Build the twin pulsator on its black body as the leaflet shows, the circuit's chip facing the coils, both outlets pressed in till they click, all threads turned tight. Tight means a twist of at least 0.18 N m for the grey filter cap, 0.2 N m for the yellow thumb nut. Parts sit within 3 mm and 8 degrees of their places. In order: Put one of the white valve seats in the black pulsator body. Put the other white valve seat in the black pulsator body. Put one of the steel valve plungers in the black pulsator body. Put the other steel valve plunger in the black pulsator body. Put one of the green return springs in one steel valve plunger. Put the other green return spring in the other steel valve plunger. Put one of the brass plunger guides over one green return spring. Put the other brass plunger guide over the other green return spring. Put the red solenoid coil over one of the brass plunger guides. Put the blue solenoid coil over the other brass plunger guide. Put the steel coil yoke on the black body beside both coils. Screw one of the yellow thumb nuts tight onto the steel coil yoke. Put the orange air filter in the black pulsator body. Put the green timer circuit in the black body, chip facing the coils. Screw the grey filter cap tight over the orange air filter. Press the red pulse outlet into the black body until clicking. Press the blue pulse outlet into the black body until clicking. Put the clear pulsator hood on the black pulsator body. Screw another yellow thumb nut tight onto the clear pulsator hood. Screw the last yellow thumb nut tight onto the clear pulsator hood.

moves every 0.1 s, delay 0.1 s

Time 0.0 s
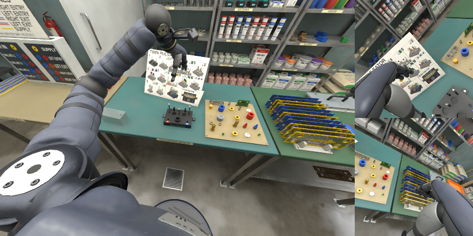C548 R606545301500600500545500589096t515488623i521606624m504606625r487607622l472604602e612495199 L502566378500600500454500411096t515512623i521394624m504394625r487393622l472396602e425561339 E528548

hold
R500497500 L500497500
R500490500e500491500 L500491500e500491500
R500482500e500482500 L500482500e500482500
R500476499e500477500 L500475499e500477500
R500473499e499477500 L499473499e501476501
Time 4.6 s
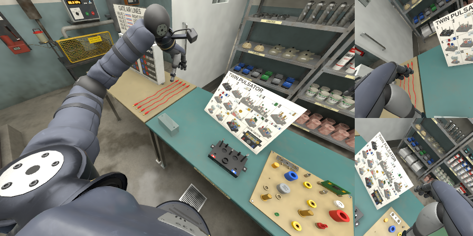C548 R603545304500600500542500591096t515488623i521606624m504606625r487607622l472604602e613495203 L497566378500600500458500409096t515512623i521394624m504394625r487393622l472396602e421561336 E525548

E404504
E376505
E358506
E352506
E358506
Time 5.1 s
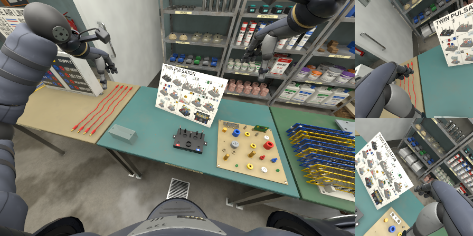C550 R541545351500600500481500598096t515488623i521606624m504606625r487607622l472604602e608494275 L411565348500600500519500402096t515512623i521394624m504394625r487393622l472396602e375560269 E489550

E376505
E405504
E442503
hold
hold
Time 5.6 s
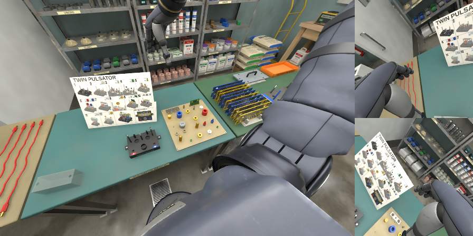C551 R482544356500600500438500578096t515488623i521606624m504606625r487607622l472604602e577494319 L368565294500600500562500421096t515512623i521394624m504394625r487393622l472396602e372560208 E462551

hold
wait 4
R500500501
R501499505501501502500
R503497510501502504500
R506495516502502506500
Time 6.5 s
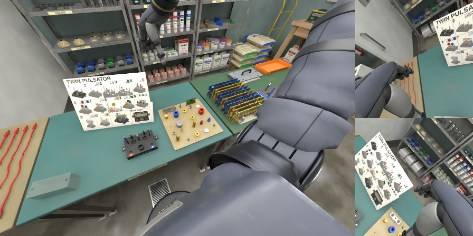C551 R480544357498600501437499578096t515488623i521606624m504606625r487607622l472604602e576495321 L367565291500600500563500423096t515512623i521394624m504394625r487393622l472396602e373560205 E461551

R508494522503503507500e512507499
R511493527504504509500e515509498
R513493531505505511500e518513499
R516493536506505513500e521517501
R520494540506505513500e522520501
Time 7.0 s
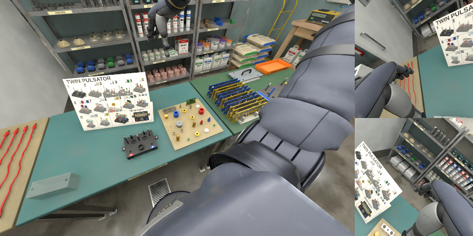C551 R485540371482598508444484581096t515488623i521606624m504606625r487607622l472604602e585501321 L367565291500600500563500423096t515512623i521394624m504394625r487393622l472396602e373560205 E461551

R524496542507505514500e523523501
R527499543508505514500e524527501
R528501543509504514500e523530502
R529504542511503513500e522533502
R529508540513502511500e520535502
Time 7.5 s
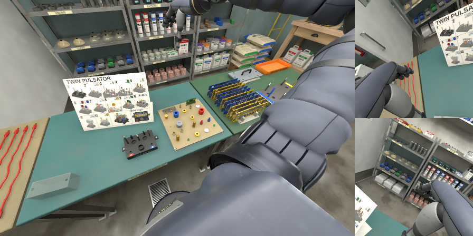C551 R497539395459588523458459581096t515488623i521606624m504606625r487607622l472604602e597516322 L367565291500600500563500423096t515512623i521394624m504394625r487393622l472396602e373560205 E461551

R527512537516500508500e517536502
R524514532520497504500e514535502
R520514526524494499500e512535502
R514514519527492494500e509532502
R507514513529491490500
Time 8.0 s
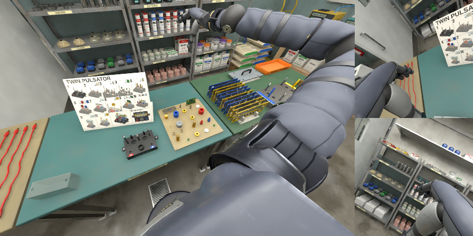C551 R509545413450571549458430558096t515488623i521606624m504606625r487607622l472604602e604534323 L367565291500600500563500423096t515512623i521394624m504394625r487393622l472396602e373560205 E461551

R500515507532489486500
R494516501534487483500
R489518496535485480500
R484521490535484479500e497518507
R480527485535482478500e495519509
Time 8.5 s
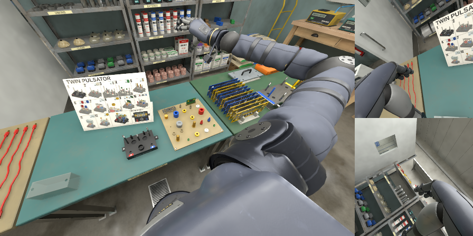C551 R507553415452547574429429499096t515488623i521606624m504606625r487607622l472604602e604547326 L367565291500600500563500423096t515512623i521394624m504394625r487393622l472396602e373560205 E461551

R475531480535479477500
R473536475535477476500e491519511
R473540471535475476500e490518511
R473544469534473476500e488514512
R476548467533471476500e486509514
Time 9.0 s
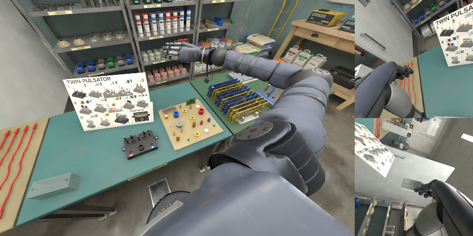C551 R493571402434520572425485435096t515488623i521606624m504606625r487607622l472604602e599558331 L367565291500600500563500423096t515512623i521394624m504394625r487393622l472396602e373560205 E461551

R481550467532469476500e485503515
R487552468530468476500e484503514
R494552471529467475500e483502514
R502553475527466474500e482500514
R510549481525467474500e482497514
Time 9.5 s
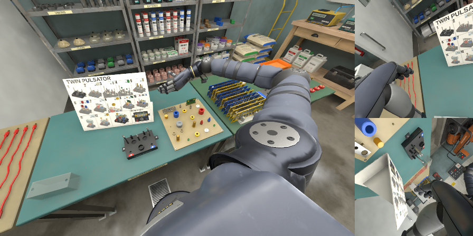C551 R485598384409522535481553418096t515488623i521606624m504606625r487607622l472604602e590558338 L367565291500600500563500423096t515512623i521394624m504394625r487393622l472396602e373560205 E461551

R517545488523468474500e484495512
R523539495521468473500e484493511
R529533501519470473500e484490511
R533526507517472473500e484490510
R535519512516474473500e486490509
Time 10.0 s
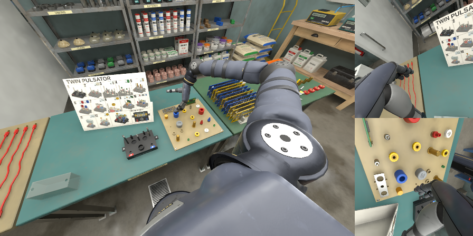C551 R497621379419559498553572455096t515488623i521606624m504606625r487607622l472604602e582554344 L367565291500600500563500423096t515512623i521394624m504394625r487393622l472396602e373560205 E461551

R536512516514477474500e487490508
R536505519512480474500e488489506 Le500500500
R535499520511482475500e487488506
R533494520510484477500e489488505
R530489520509487479500e491490504
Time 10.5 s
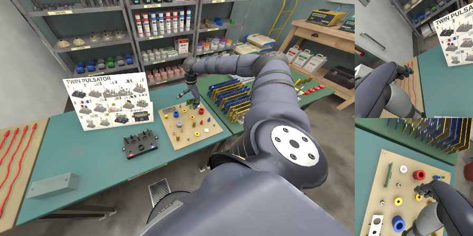C551 R518626388458590490591542500096t515488623i521606624m504606625r487607622l472604602e576548347 L367565291500600500563500423096t515512623i521394624m504394625r487393622l472396602e373560205 E461551

R526487519508490480500e493490502
R523487517506492482500e491490503
R520486514505493485500
R516487512505494488500
R512490509504496490500
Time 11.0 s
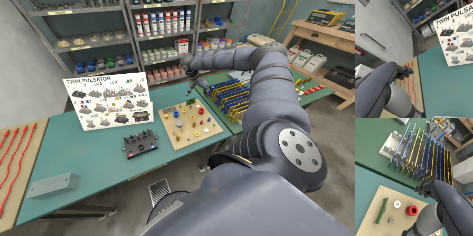C551 R532619398490599497597510520096t515488623i521606624m504606625r487607622l472604602e573544348 L367565291500600500563500423096t515512623i521394624m504394625r487393622l472396602e373560205 E461551

R509492506502498493500
R505494504501499496500
R502497502501499498500
hold
hold
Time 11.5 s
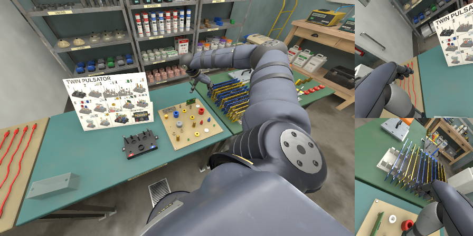C551 R536616400500600500597500524096t515488623i521606624m504606625r487607622l472604602e572543348 L367565291500600500563500423096t515512623i521394624m504394625r487393622l472396602e373560205 E461551

R500503499500513500500
R500507499500526500500
R499513500500532500500e476504508
R499520500500532500500
R500522500500530500500
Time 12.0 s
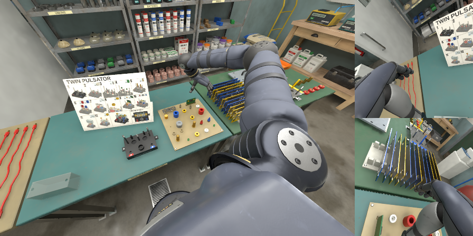C551 R536620400500600500599500488096t515488623i521606624m504606625r487607622l472604602e563545351 L367565291500600500564500423096t515512623i521394624m504394625r487393622l472396602e373560205 E461551

R501521499500526500500
R501513499500515500500
R500504500500505500500
hold
hold
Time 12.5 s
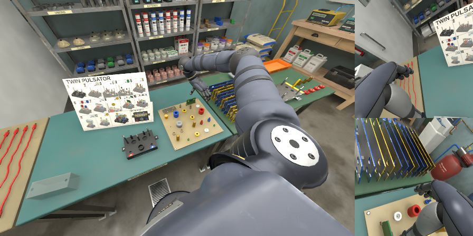C551 R536627400500600500591500458096t515488623i521606624m504606625r487607622l472604602e557550353 L367564291500600500563500423096t515512623i521394624m504394625r487393622l472396602e373560205 E461551

hold
Rr500499500
Ri501500500m501500500r500480501l501492504
Ri502500500r501448487l503463506
Ri502500500m502500500r502437457l507439486
Rr502457447l506446460
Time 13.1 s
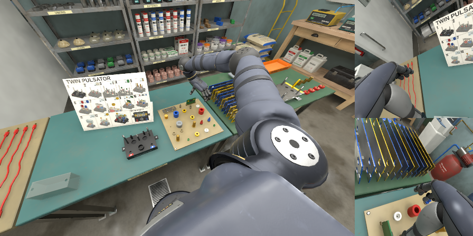C551 R536627400500600500591500458096t515488623i522605624m505606625r488568617l473580609e557550353 L367565291500600500563500423096t515512623i521394624m504394625r487393622l472396602e373560205 E461551

Rr502485460l505473455
Rr501499486l501496473
Rr500500498l500500491
R500500499t500504501i501493501m500496500r500500497l500500495
R500501497t500512501i501485501m500488500
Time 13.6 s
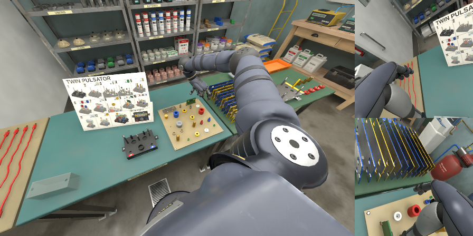C551 R536627400500600500591500458096t515488623i523605624m506606625r490540569l479539563e558550353 L367565291500600500563500423096t515512623i521394624m504394625r487393622l472396602e373560205 E461551

R500502495t500511501i500486501m500488500
R500504498t500513500i500489500m500488500
R500506502t500512500i500489500m500488500
R500507502t500513500i500489500m500488500
R500506500t500513500i500489500m500488500
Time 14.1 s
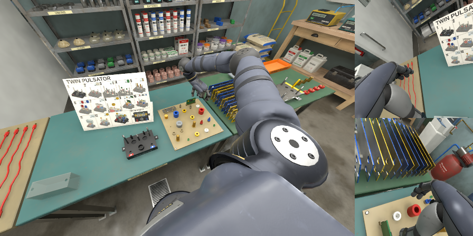C551 R536629400500600500591500458064t515506624i524584626m506588625r490540566l479539560e557551353 L367564291500600500563500423096t515512623i521394624m504394625r487393622l472396602e373560205 E461551

R500505499t500511500i500488500m500488500
R500504499t500510500i500495500m500488500
R500504499t500508500i500494500m500495500
R500504499t500502500m500496500
R500505499t500503500
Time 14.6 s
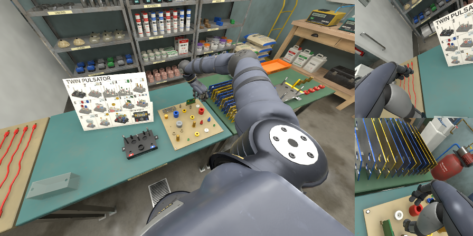C551 R536631399500600500591500458035t515522624i524572626m506572625r490540566l479539560e557552353 L367564291500600500563500423096t515512623i521394624m504394625r487393622l472396602e373560205 E461551

R500505499t500508499i499495499m500494499r500501499l500500499
R500504499t500502500i500500499m500499500r500501500l501500500
R500505499i500501500
R500511499
R500517500
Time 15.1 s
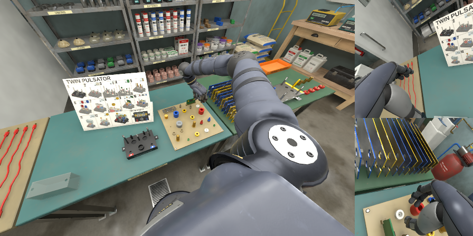C551 R536634399500600500591500458030t515525624i524570625m506570625r490540566l479539560e556553353 L367565291500600500563500423096t515512623i521394624m504394625r487393622l472396602e373560205 E461551

R500521500
R500523500
R500522500
R500519500501500501500
R500511499
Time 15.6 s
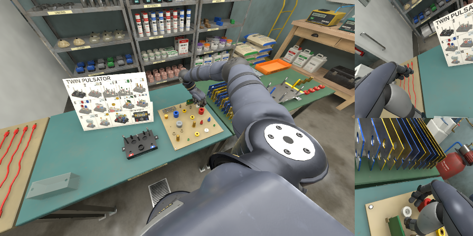C551 R536646399500600500591500458031t515524624i524570625m506570625r490541566l479539560e553560353 L367565291500600500563500423096t515512623i521394624m504394625r487393622l472396602e373560205 E461551

hold
hold
hold
Rt500504500i500496500m500496500
R500500500t500505500i500495500m500495500
Rt500505500i500495500m500495500
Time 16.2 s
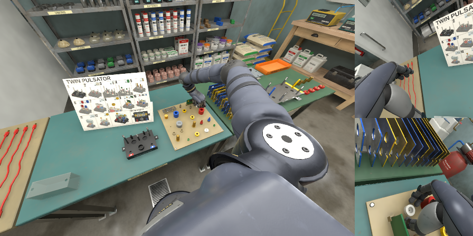C551 R536647399500600501591501458027t515526624i524568626m506568625r490541566l479539560e553560353 L367565291500600500563500423096t515512623i521394624m504394625r487393622l472396602e373560205 E461551

Rt500504500i500495500m500495500
Rt500504500i500494500m500495500
Rt500499500i500499500m500495500
Rt500501500i500498500m500499500
Rt500507498i499496499m500499499l500500499
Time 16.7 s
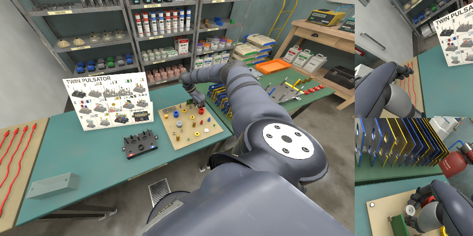C551 R536647399500600501591501458020t515528625i524564626m506561626r490541566l479539560e553560353 L367565291500600500563500423096t515512623i521394624m504394625r487393622l472396602e373560205 E461551

Rt501512497i499494498m500498498r500500497l500500498
Rt501511497i499495498m500497498l500500497
R500498500m500496499r500500497
R499487500i499494499m500496499r500500497l501500497
R497475497r500500497
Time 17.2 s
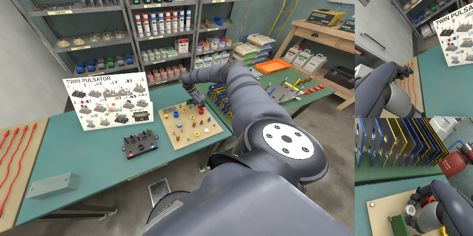C551 R536647399500600501591500458017t515530624i524563626m506562625r490540563l479539557e553559353 L367565291500600500563500423096t515512623i521394624m504394625r487393622l472396602e373560205 E461551

R485471488r500500497l501501498
R473473478i499494498r500500497l500500498
R464479471e495486502
R461484468t501510498i499493498m500495498r500501497l500500498
R460487467t502511497
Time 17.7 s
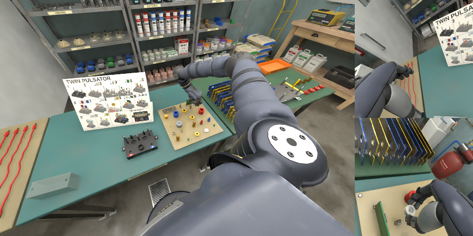C551 R524634389500600501591501459017t515530624i524563626m506562625r491540559l479539553e554551354 L367565291500600500563500423096t515512623i521394624m504394625r487393622l472396602e373560205 E461551

R460488467t502512497m500494498l500501499
R460488468i499493498m500495498r499501499l500501499
R460487468
R459487467r499501499l500501499
R459487467e474492500
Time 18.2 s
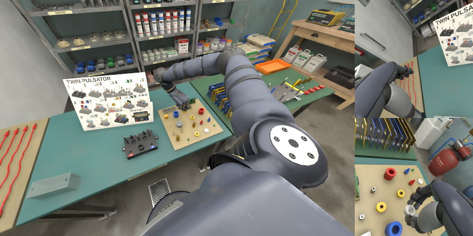C551 R502627371500600501591501458017t515530624i524563626m506561625r490542557l479540552e544549354 L367565291500600500563500423096t515512623i521394624m504394625r487393622l472396602e373560205 E461551

R460488468
R460488468
R460488467
R460487467e465490494
R460487468e463486492
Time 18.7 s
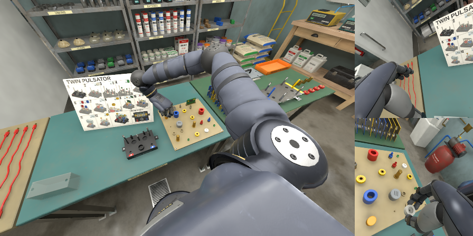C551 R481620353500600501591500458017t515530624i524563626m506561625r490542556l478541551e526546353 L367565291500600500564500423096t515512623i521394624m504394625r487393622l472396602e373560205 E461551

R460487468e462489490
R460488467
R462492468
R467507474
R474526479
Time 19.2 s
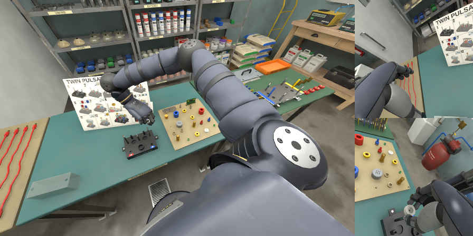C551 R460615336500600501591500458017t515530624i524563626m506561625r490542556l478541551e507544346 L367565291500600500563500423096t515512623i521394624m504394625r487393622l472396602e373560205 E461551

R486542489
R496549497
R501547501
R501538501
R500522500
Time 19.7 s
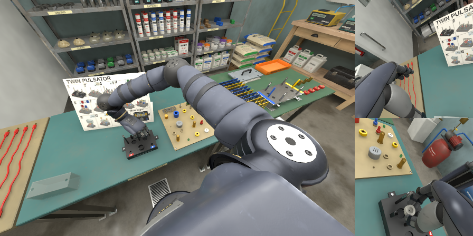C551 R455637332500600500591500458017t515530624i524563626m506561625r490542556l478541551e500558343 L367565291500600500563500423096t515512623i521394624m504394625r487393622l472396602e373560205 E461551

hold
hold
R501499500
hold
hold
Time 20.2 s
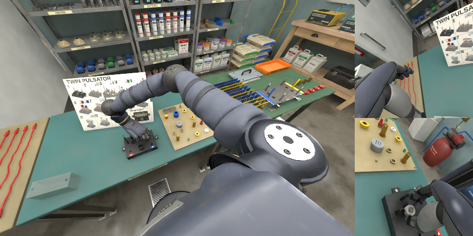C551 R455641332500600501591500458017t515530624i524563626m506561625r490542556l478541551e500559343 L367565291500600500563500423096t515512623i521394624m504394625r487393622l472396602e373560205 E461551

R500501500502500499500
R501503499503500498500
R501505499502500498500
R501506500501500499500
hold
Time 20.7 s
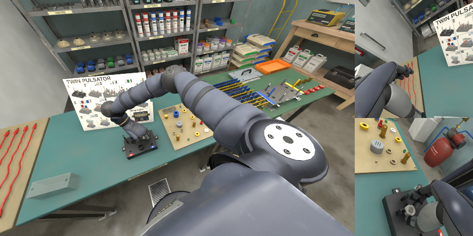C551 R455642332502600503591500458017t515530624i524563626m506561625r490542556l478541551e498560342 L367565291500600500563500423096t515512623i521394624m504394625r487393622l472396602e373560205 E461551

hold
Rt501509498i499494498m500497499r500501500l500501500
Rt500503499i500498499m500499499l500501500
Rt500499500i500501500m500501500r500499500l500499500
Rt500498500i500502500m500502500r500499500l500499500
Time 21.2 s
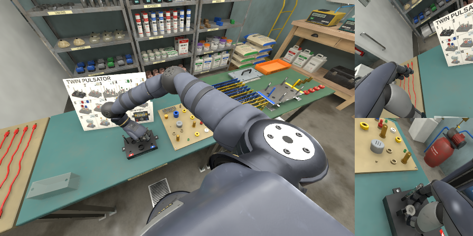C551 R455643332502600504591500458018t515529624i525563626m506562625r490543556l478542551e498560342 L367565291500600500563500423096t515512623i521394624m504394625r487393622l472396602e373560205 E461551

Rt500497500i500504500m500503500
Rt500496500i500504500m500504500
Ri500504500m500504500
Rt500496500
R500498500i500502500
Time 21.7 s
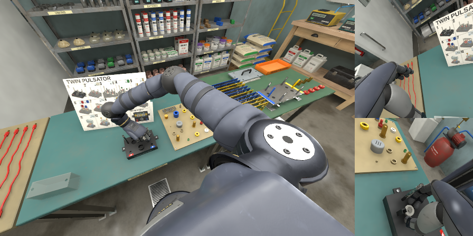C551 R455643332502600504591500458026t515525624i525568626m506566625r490542556l478541551e498560342 L367565291500600500563500423096t515512623i521394624m504394625r487393622l472396602e373560205 E461551

R500487500
R500473500t500501500m500501500r500499502l501500501
R500459500t500502500i499500500r500499506l501499503
R502452500i499499500
R511454501l501499506
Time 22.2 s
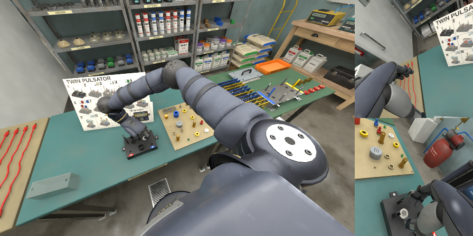C551 R455630332502600504591500458029t515525624i524569626m506568625r490540560l478540553e501551344 L367565291500600500563500423096t515512623i521394624m504394625r487393622l472396602e373560205 E461551

R522464503t500501500r500500502
R536485506499499500500r500500502
R546505508r500500502l500500502
R551515509r500500502
R552515510499499499500r500500502l500500501
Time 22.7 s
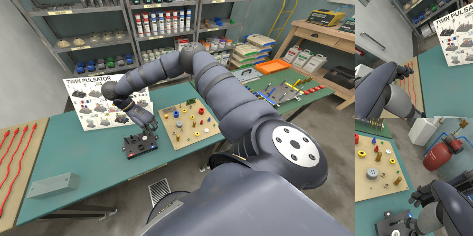C551 R472620335501600503591500459027t515526624i524568626m506568625r490540564l479539559e520545351 L367565291500600500563500423096t515512623i521394624m504394625r487393622l472396602e373560205 E461551

R551514509r500500502
R551514508
R551515508499499500500
R552515509
R552515509
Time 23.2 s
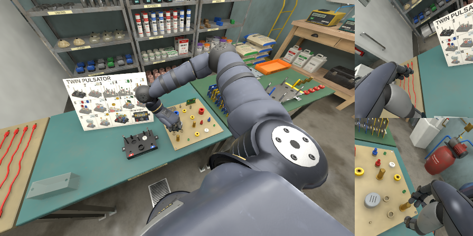C551 R499628340501600502592499461027t515526624i524568626m506568625r490540566l479539559e546548354 L367565291500600500563500423096t515512623i521394624m504394625r487393622l472396602e373560205 E461551

R551514509499499500500e545502494
R551514508
R551514508
R551514509499499499500
R549515509
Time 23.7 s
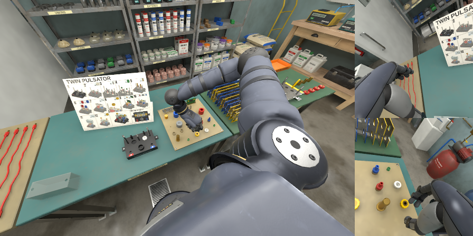C551 R527636345501600501593499462027t515526624i524568626m506568625r490540566l479539559e571550349 L367565291500600500563500423096t515512623i521394624m504394625r487393622l472396602e373560205 E461551

R542516507
R533516505e525509486
R518510503e514507492
hold
hold
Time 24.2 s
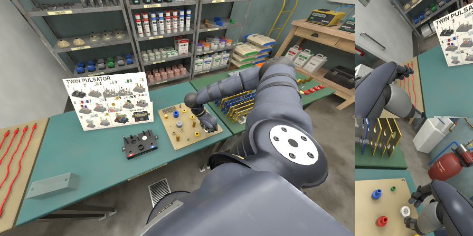C551 R544643348501600500593499463027t515526624i524568626m506568625r490540566l479539559e582553344 L367565291500600500563500423096t515512623i521394624m504394625r487393622l472396602e372560205 E461551

R499500500
R500501500t500498500i500502500m500502501
R500509501
R500516501m500502500
R500513501
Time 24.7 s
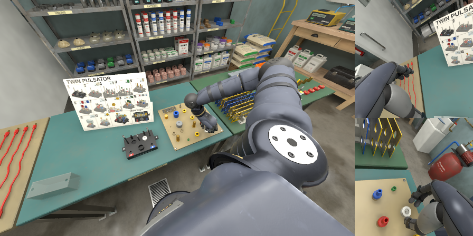C551 R544645348502600500593498463030t515524624i524570626m506569626r490540566l479539559e580555345 L367565291500600500563500423096t515512623i521394624m504394625r487393622l472396602e373560205 E461551

hold
hold
hold
hold
Rt500504500i500495500m500496500
